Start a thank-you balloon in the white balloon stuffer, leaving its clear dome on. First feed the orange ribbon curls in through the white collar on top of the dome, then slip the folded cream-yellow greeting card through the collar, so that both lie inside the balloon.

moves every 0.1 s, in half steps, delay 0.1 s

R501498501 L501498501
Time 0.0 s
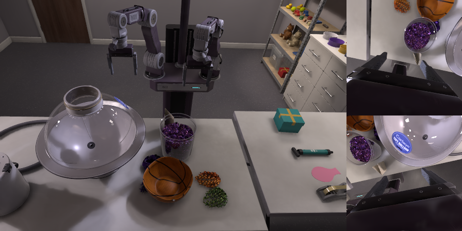C543 R440661497500600500400500498110e467607553 L533665483500600500400500498110e556612540

L504508493499500501500
L510522479
L520540461496500501500
L528558442491502503500
L533568431490502504500
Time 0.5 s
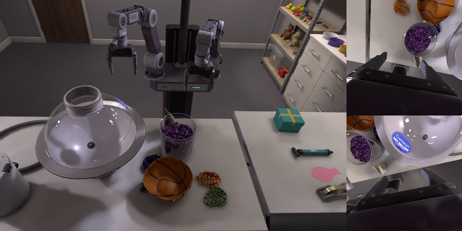C543 R439660497500600500400500498110e467607553 L536672477499600498400499498110e557613538

L535574427489502506494
L535576427487502504500
L536576428487502504492
L538576430484502504500
L538578430483500505491
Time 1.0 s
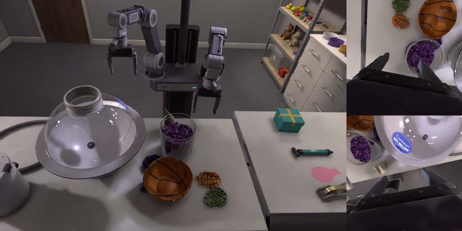C543 R440660497500600500400500498110e467607553 L545693457495599489400495501096e560619528

L538578430483500505500
L539578431483502503491
L536580434482502504500
L535582435482500504500
L536582437480500503500
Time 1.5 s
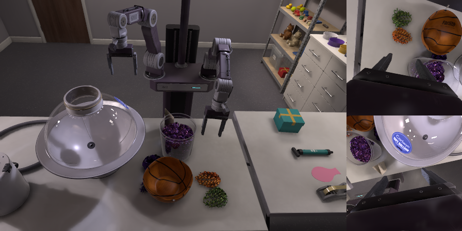C543 R440660497500600500400500498110e467607553 L555715439491597476400491503078e565628517

L536584437480500503500
L535586438479500501500
L535586438476500501497
L535584441476498501500
L536582445477496500497
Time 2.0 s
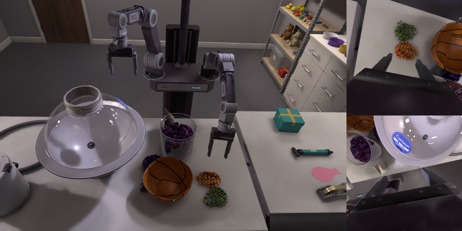C543 R440660497500600500400500498110e467607553 L565739422489591459401490505078e570643506

L530570454480496497500
L523552466483498497500
L513528482489498497500
L504510493
hold
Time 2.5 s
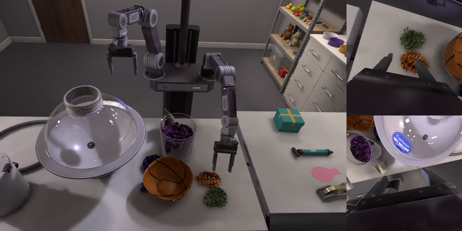C543 R440660497500600500400500498110e467607553 L571753413492585448400493503075e573658501

hold
hold
L501498501
L500502500
L499516493499500501500
L496534484
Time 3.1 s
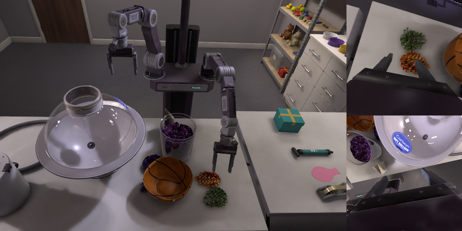C543 R440660497500600500400500498110e467607553 L571754412492585447400493503075e573659501

L495554477
L495564477
L496558484
L497542494
L500522500
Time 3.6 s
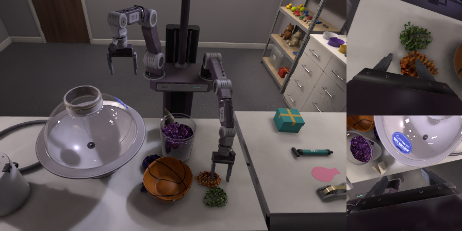C543 R440660497500600500400500498110e467607553 L570769407492585448400493503075e573678498

hold
hold
L501504501500500500497
hold
hold
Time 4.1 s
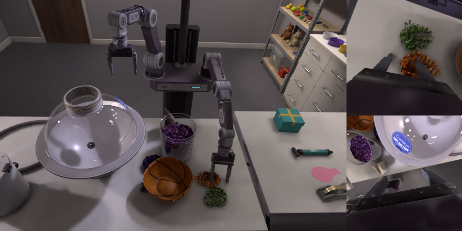C543 R440660497500600500400500498110e467607553 L570770407492584447400492503075e573681499

hold
L500504503500502500497
hold
L500504503500500500497
hold
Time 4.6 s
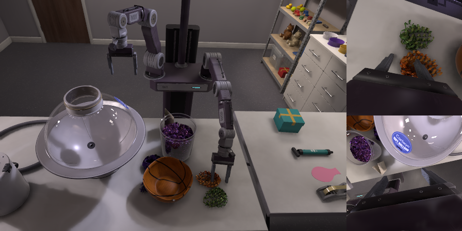C543 R440660497500600500400500498110e467607553 L570770407492584447400492504066e573681499

L500504503501500499497
hold
L500504503500500500497
hold
L501504501501502499497
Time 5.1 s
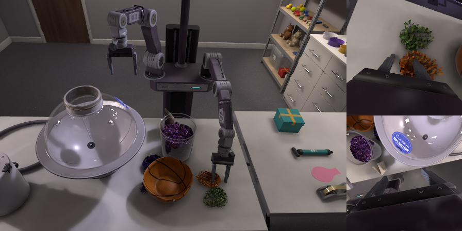C543 R440660497500600500400500498110e467607553 L570770407492584446400492503061e573681499

hold
L501504504500500500497
hold
L503504503501500499497
hold
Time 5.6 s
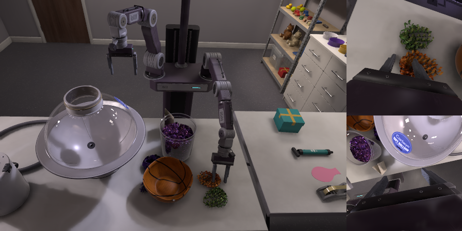C543 R440660497500600500400500498110e467607553 L570770407491584446400492504052e573681499

L501504504501500499497
hold
L501504504500500500497
hold
L503504503501500499497
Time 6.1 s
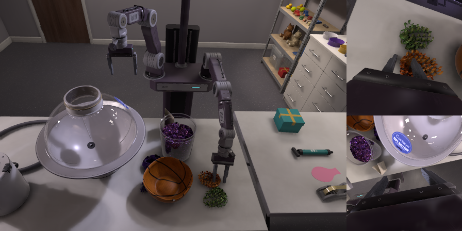C543 R440660497500600500400500498110e467607553 L570770407491584447400492504047e573681499

hold
L503504503500500497497
hold
L501504504501500499497
hold
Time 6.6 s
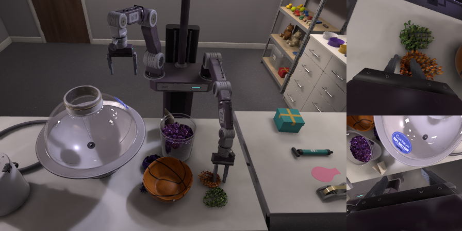C543 R440660497500600500400500498110e467607553 L570770407491584447400492504039e573681499

L501504504501500499497
hold
L503504503499500499497
hold
L503504506501500499497
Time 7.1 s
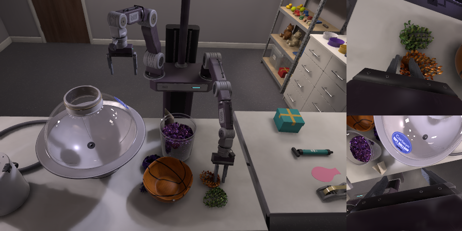C543 R440660497500600500400500498110e467607553 L570770407491584446400492503033e573681499

hold
L503506503501500499497
hold
L501506504501500499497
hold
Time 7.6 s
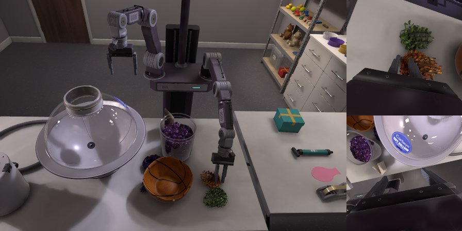C543 R439660497500600500400500498110e467607553 L570770407491584447400492503025e573681499

L501504504501500499497
hold
L504506504501500499497
hold
L503506503501500499497
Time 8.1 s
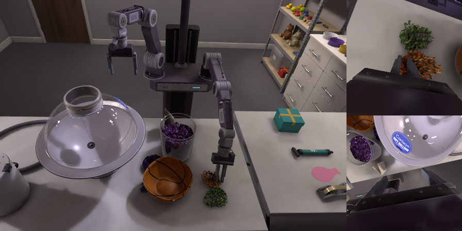C543 R439660497500600500400500498110e467607553 L570770407491584447400492503020e573681499

hold
L501506504499502499497
hold
L503506506501500499497
hold
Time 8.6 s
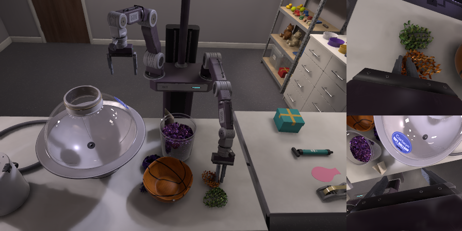C543 R439660497500600500400500498110e467607553 L570770407491584446400492504013e573681499

L503506503501500499497
hold
L501506504501500499497
hold
hold
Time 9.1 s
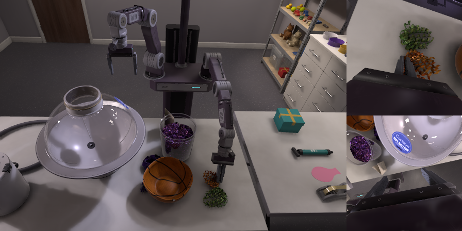C543 R440660497500600500400500498110e467607553 L570769407492584446400492504007e573681499

hold
R501496501 L503504506
R501490501e501492501 L503498506e500496500
R501482501e501482501 L503490503e500490500
R501474501e501472501 L503478503e500480500
R503466503e501464501 L501468504e500468500
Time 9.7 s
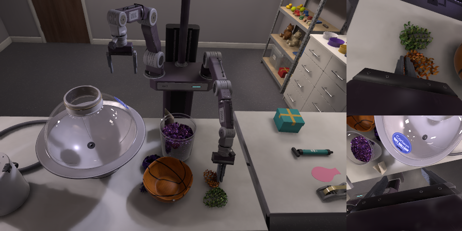C543 R440658497500600500400500498110e467605553 L570768407492584447400492504007e573679499

R501458504e500458500 L500456503e500460500
R501450504e499458499 L500448503e500454500
R500444503e499460496 L500442503e500446500
R501450501e499460496 L500450503e500452500
R501456501e500460497 L500456503e500458500
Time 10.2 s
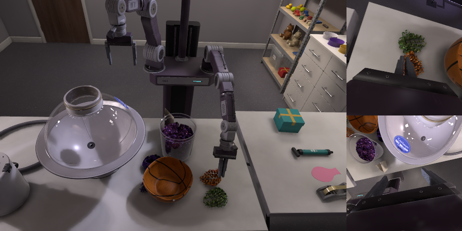C543 R440645497500600500400500498110e467594553 L570755407492584447400493504007e573667498

R501460501e500460500 L501460501e500464500
R500460503e500460500 L501458501e500464500
R500458503e499460499 L500456503500500500497e500460500
R500458503e500460500 L500458503e500462500
R500458503e499460499 L500458503e500462500
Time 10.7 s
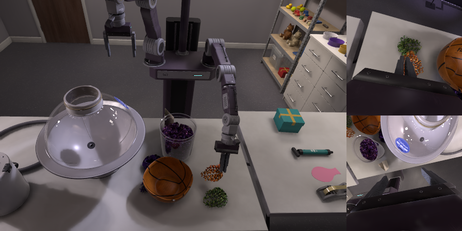C543 R440634497500600500400500498110e467583553 L570744407492584447400493504007e573655498

R501458501e500460500 L501458504e500462500
R501460501e500458500 L500458503e500462500
R501458504e500458500 L501456501e500462500
R501458504e500458500 L501458501e500462500
R500456503e499458499 L501456504e500460500
